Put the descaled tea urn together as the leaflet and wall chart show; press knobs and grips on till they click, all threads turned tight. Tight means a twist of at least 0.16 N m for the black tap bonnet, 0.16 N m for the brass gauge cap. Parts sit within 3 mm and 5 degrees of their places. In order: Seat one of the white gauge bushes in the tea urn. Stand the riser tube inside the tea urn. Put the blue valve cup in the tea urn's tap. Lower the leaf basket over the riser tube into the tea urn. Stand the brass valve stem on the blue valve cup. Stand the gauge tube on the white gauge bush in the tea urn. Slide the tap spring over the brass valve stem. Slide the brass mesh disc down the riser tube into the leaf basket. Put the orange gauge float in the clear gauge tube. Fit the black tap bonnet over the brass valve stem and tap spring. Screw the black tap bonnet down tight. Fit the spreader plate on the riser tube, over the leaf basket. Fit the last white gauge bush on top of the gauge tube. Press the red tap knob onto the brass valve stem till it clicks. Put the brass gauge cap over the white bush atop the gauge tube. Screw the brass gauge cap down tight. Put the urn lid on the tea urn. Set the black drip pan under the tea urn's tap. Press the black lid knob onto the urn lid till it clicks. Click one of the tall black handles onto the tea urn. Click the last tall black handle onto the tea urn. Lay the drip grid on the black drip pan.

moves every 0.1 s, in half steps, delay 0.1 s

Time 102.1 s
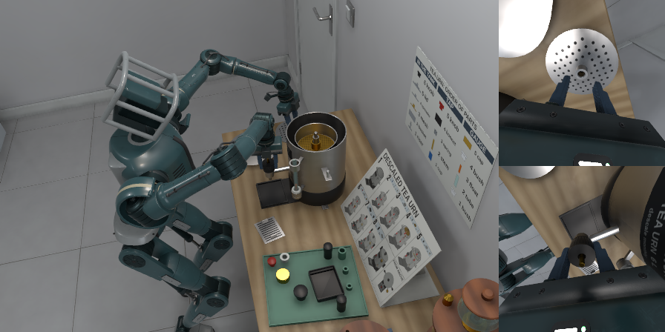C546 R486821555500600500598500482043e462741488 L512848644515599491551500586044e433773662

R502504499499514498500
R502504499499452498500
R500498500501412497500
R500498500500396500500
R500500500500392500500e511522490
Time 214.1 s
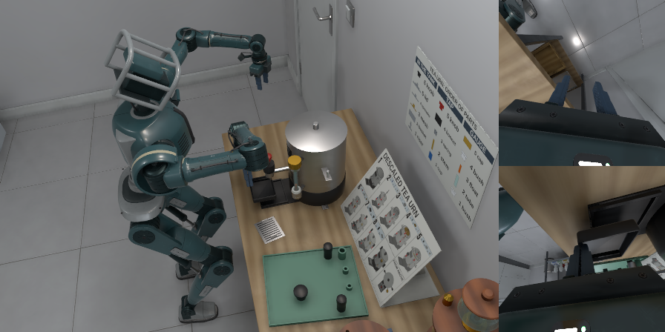C546 R467847557509582443599500516002e477771521 L481829691500600500551500586044e407766699

hold
hold
hold
R504500498499500498500
R508502498497500495500
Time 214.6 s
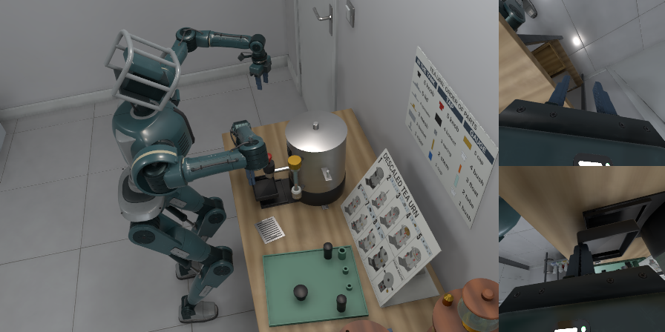C546 R468847558509582444599500516002e477771522 L481829691500600500551500586044e407766699

R511504499495500494500
R512506501495500494500
R512506501497500493500
R511504499497500493500
R511504499497500493500
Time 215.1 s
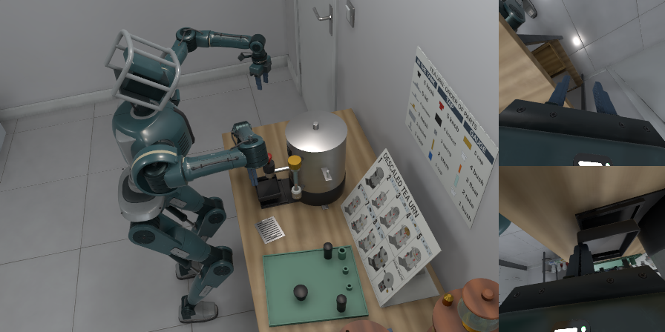C546 R471849558514579441599495516002e477772524 L481829691500600500551500586044e407766699

R513504499497500493500
R513506499497500493500
R511506499495500494500
R509508500495500494500
R509508500497500493500
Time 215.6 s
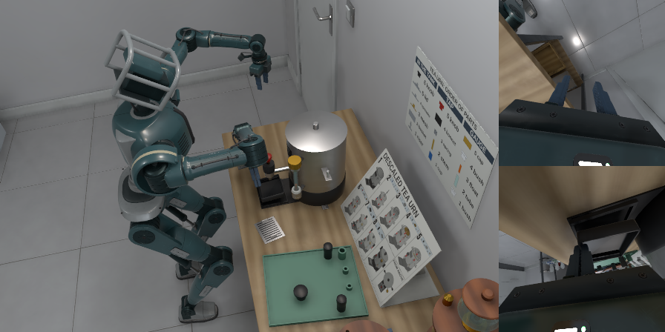C546 R474850557519576437598489517002e477772527 L481829691500600500551500586044e407766699

R506508499498500496500
R504508500
R502508499
R500508500
R500510500
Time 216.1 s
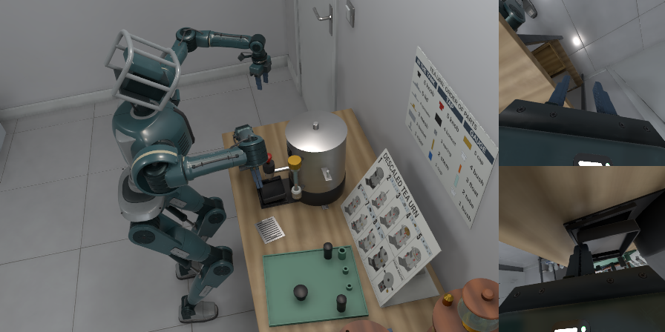C546 R475852557520575437598488517002e477774528 L481829691500600500551500586044e407766699

R500510500
R500510500
R500508500
R500500500
hold
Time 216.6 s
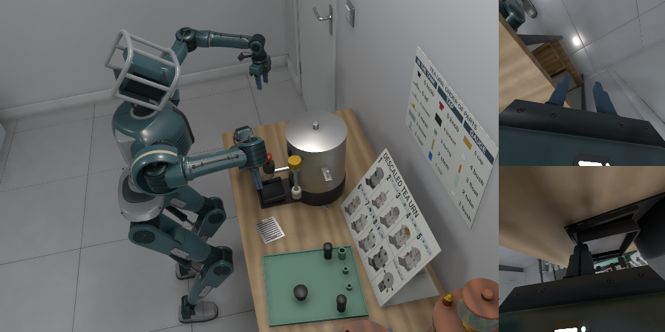C546 R475854557520575437598488517002e477774528 L481829691500600500551500586044e407766699

hold
hold
hold
hold
R497498504
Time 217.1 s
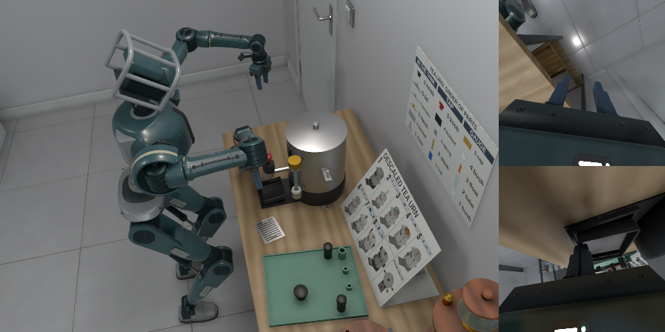C546 R475854557520575437598488517002e477774528 L481829691500600500551500586044e407766699

R494496505
R492498506
R492500506501500502500
R494500505502500504500
R497500504503500507500
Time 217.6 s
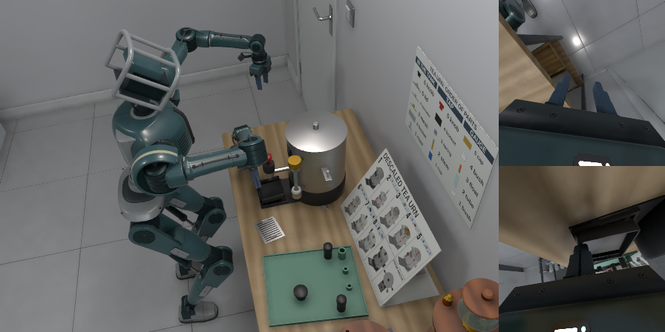C546 R473853558519575437598489517002e476775529 L481829691500600500551500586044e407766699

R497500504507500510500
R499500503508500512500
R499500503508500512500
R500502500508500512500
R502502499506500508500
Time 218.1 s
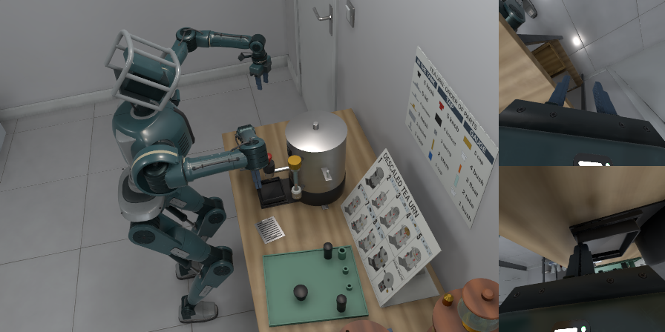C546 R474854558512580441599497516002e477775524 L481829691500600500551500586044e407766699

R502502499503500507500
R502500499
hold
hold
R502500499500500500517
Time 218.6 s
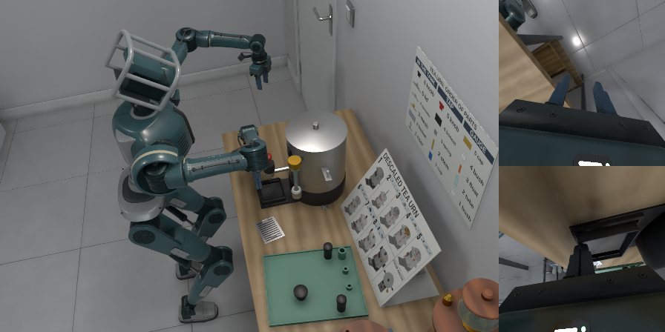C546 R474854558509581443599500516002e477775523 L481829691500600500551500586044e407766699

hold
hold
hold
hold
hold
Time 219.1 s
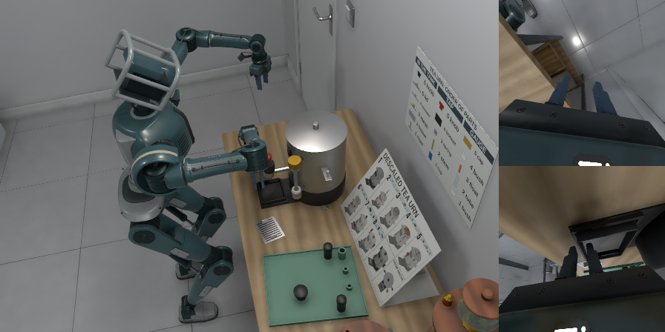C546 R474854558509582443599500516019e477775523 L481829691500600500551500586044e407766699

R498492501
R498478501
R500464504
R499452512e496456506
R497446517e492444517
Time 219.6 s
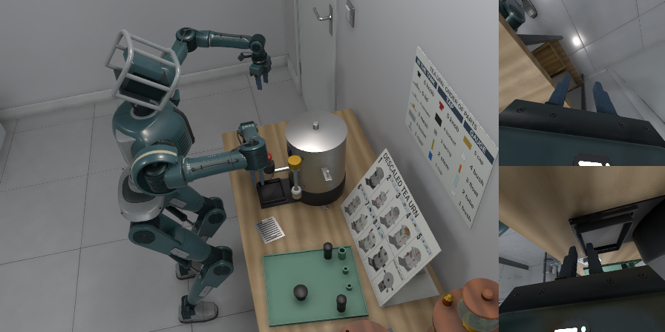C546 R474849559509582443599500516019e477773522 L481829691500600500551500586044e407766699

R497442521e492450515
R497434517e488444512
R499416507e482422504
R498396501e472402498
R498380496e463394491
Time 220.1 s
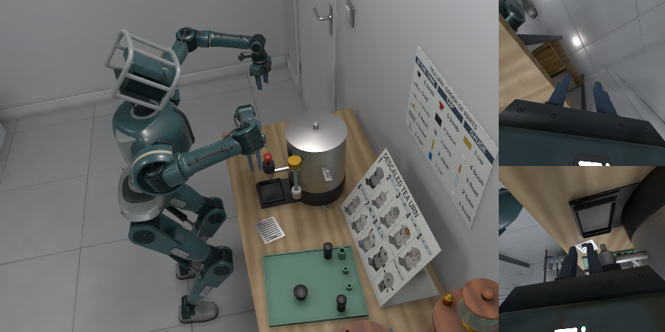C546 R473827562509582443599500516019e473751525 L481829691500600500551500586044e407766699

R499376485500502500540e452390478
R500380462500504500500e445394459
R496406431501514502500e457424427
R495442401503530501500e473460396
R497476380504540500500e481486379
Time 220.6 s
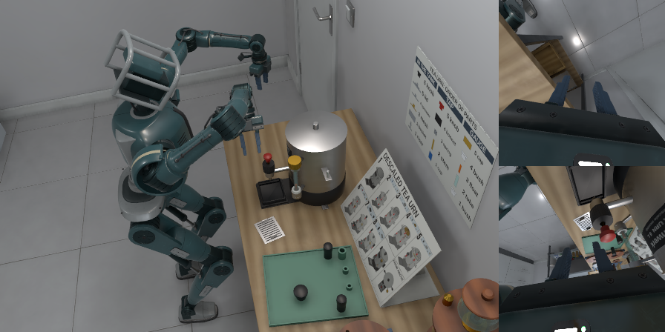C546 R473800549503583444600500505049e462729510 L481829691500600500551500586044e407766699

R497496371504540500500e477502372
R494506370504538500500e470512370
R495510372504538498500
R499512372504538498500
R506518371504538498500
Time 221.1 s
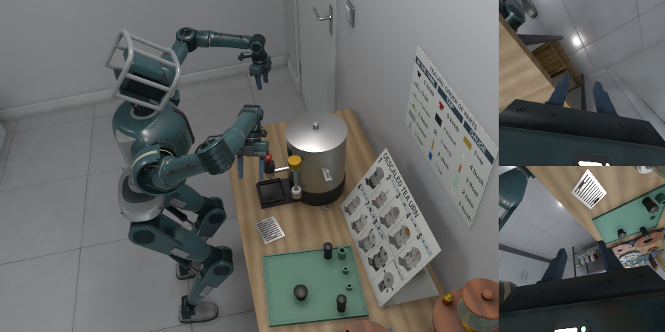C546 R471801516485585450596500471059e453733476 L481829691500600500551500586044e407766699

R516526375504538498500
R527534379504538498500
R537542385503538496500
R546550390503538496500
R554556395503538496500
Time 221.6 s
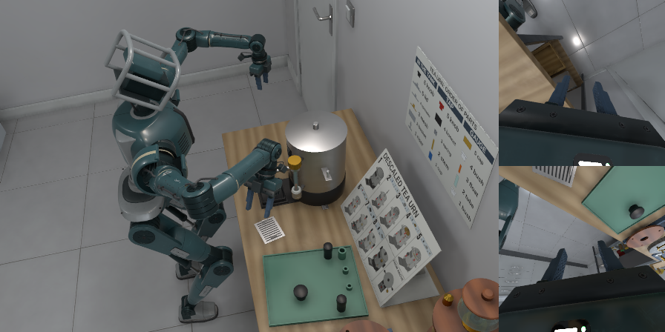C546 R478810486471588462580501440059e442749454 L481829691500600500551500586044e407766699

R561560399502538495500e493562470
R561562399500536496500e502558481
R559562399500536496500e509550491
R561562400502538495500e519540502
R561562400502538495500e530538512
